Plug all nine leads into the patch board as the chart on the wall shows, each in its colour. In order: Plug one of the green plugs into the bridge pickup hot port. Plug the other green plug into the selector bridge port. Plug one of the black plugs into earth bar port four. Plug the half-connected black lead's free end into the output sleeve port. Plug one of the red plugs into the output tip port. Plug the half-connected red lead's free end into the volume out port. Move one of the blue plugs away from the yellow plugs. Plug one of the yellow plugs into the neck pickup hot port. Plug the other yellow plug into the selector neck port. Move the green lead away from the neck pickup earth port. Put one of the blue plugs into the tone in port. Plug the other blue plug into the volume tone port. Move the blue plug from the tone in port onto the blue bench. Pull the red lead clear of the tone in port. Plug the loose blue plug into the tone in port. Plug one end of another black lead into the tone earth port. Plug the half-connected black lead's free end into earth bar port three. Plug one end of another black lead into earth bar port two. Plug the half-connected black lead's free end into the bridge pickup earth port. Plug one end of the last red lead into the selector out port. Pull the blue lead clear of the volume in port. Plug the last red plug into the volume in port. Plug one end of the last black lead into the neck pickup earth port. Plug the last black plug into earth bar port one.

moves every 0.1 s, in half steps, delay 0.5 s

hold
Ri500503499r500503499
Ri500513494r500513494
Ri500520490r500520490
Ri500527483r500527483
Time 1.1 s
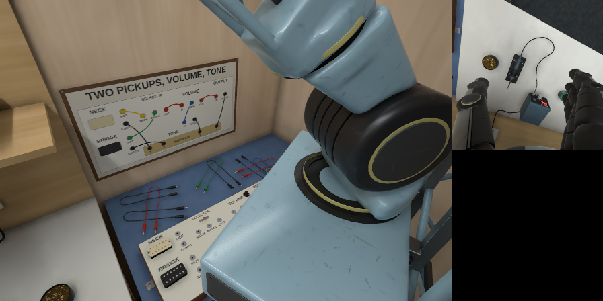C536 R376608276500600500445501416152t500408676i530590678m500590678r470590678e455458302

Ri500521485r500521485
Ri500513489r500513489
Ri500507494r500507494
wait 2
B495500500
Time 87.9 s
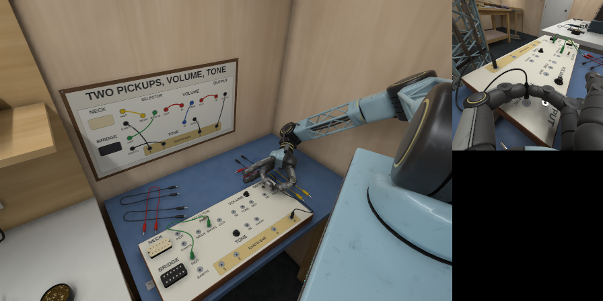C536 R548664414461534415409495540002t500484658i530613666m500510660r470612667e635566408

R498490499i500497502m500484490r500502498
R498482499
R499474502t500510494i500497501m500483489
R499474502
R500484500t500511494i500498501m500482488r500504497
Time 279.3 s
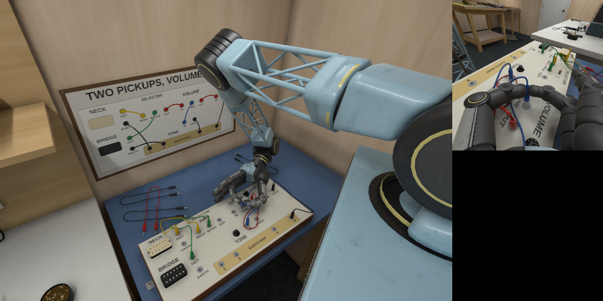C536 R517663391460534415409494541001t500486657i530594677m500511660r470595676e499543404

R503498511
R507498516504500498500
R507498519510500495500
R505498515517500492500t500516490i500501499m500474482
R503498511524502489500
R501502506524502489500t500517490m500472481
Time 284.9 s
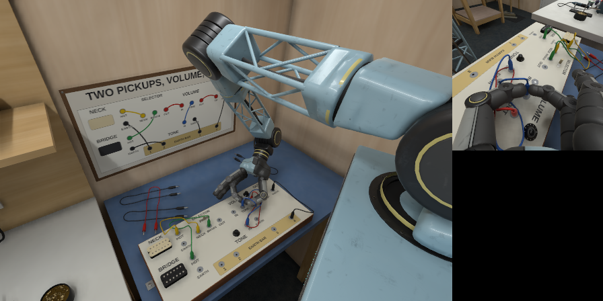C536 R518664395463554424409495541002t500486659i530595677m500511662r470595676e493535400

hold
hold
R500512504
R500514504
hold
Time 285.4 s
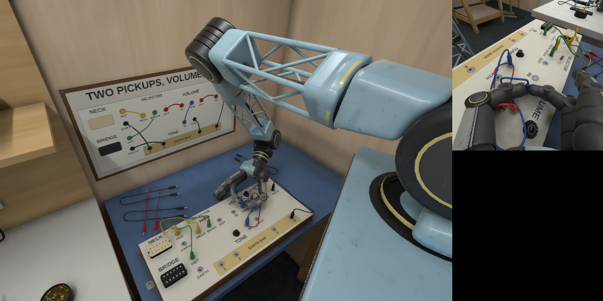C536 R518667396462553424409494541002t500485660i530595677m500511662r470595676e494537401

hold
Rt500519486i500503498m500472479r500502499
R498510503t500509493i500514492m500485489r500513493
R498508503t500497498i500522487m500502496r500521488
R500506504t500493499i500516490m500509498r500523486
R501502503t500493499i500515488m500511500r500518487
R502490501t500494499i500511491m500508502
R505464508t500496499m500503501
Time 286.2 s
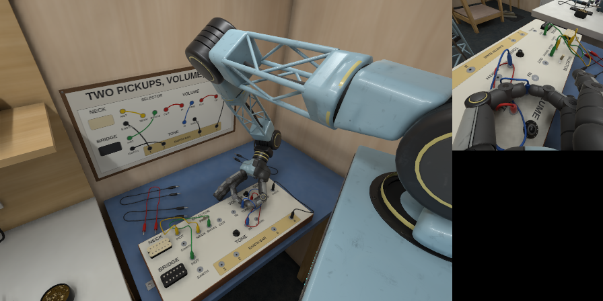C536 R518667396462554425409494541002t500485660i530597676m500511662r470596675e494537401

R509438508503498499500t500497499
R514426481511492502500m500499500
R517434442517488503500t500501500
R516474413518486502500t500502501
R513514407513488501500
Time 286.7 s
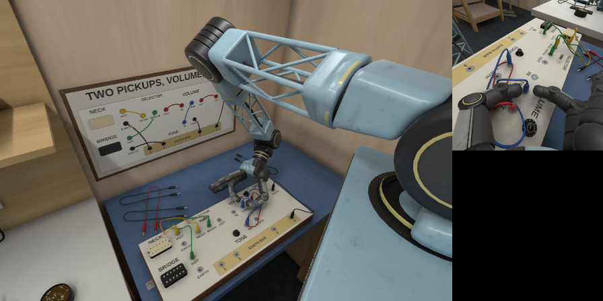C536 R518665397462554425409494541020t500477658i530624657m500520660r470624657e494535401

R506524438507492500500
R503510476
hold
hold
hold
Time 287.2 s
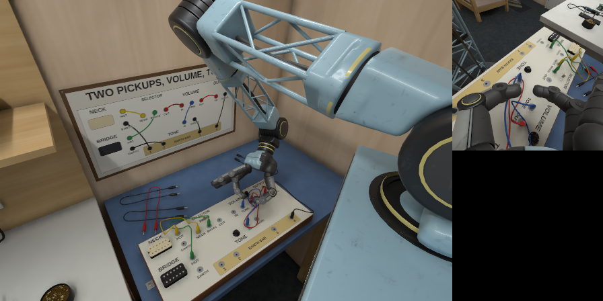C536 R522655383467563430406487532019t500477658i530625657m500520660r470625657e486520392

R501508498t500496500m500504500
R501514494
R501520491
R499522490
R496526488
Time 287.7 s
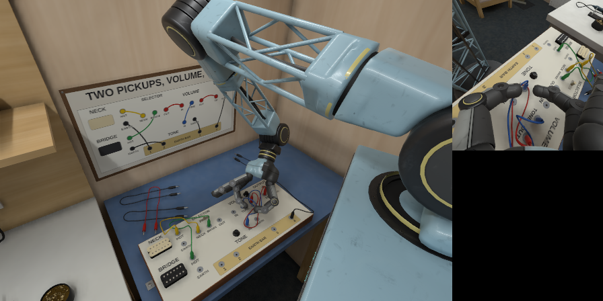C536 R523656380468564430406487531018t500478658i530625657m500519660r470625657e485520391

R496526488
R495522490
R494518494
R495512497
R497506498
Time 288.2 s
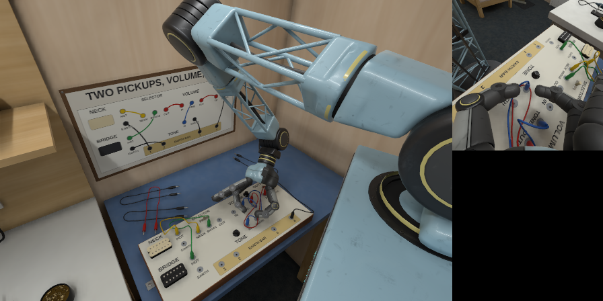C536 R523661378468564430406487531026t500474658i530625657m500523660r470625657e485524392

R498502499
hold
hold
R497500501t500505500m500497500
R496498500t500507500m500495500
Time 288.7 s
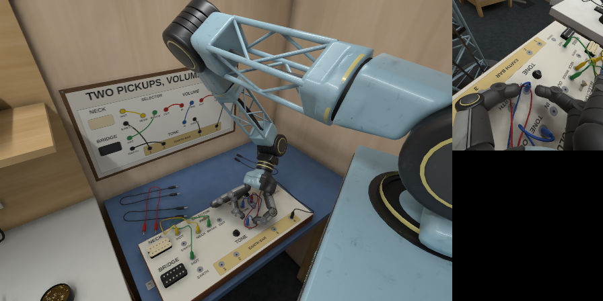C536 R521665376468564430406487531026t500474658i530625657m500523660r470625657e484527392

R496498500m500495500
Rm500495500
Rt500503500m500495500
Rm500495500
Rt500503500m500495500
Rt500504500m500495500
Rt500504500m500495500
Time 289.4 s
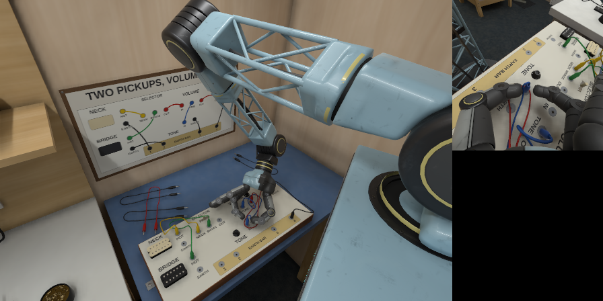C536 R521665376468564430406487531016t500480658i530625657m500519660r470625657e484527391

Rt500505500m500499500
Rt500504497i500499501m500493496r500499501
Rt500511493i500495505m500482489r500495504
Rt500517488i500493506m500473481r500493506
Rt500519487i500492507m500471479r500493506
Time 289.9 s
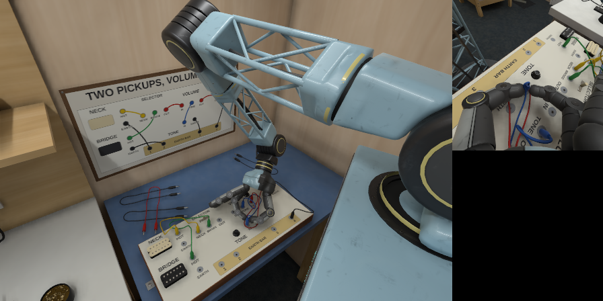C536 R521665376468564430406487531005t500483658i530625657m500512660r470625657e484527391

Ri500491507r500492506
Ri500493505r500492506
Ri500494504m500471479r500492506
Ri500496503r500492505
Ri500495503r500493504
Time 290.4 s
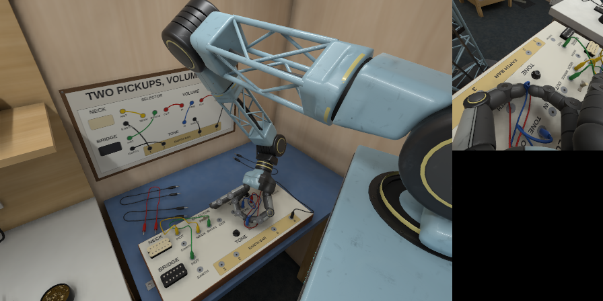C536 R521665376468564430406487531003t500484659i530618663m500511660r470619661e484527391

hold
Rt500520486i500498501r500495503
Ri500497501r500494503
hold
R498498499i500496502
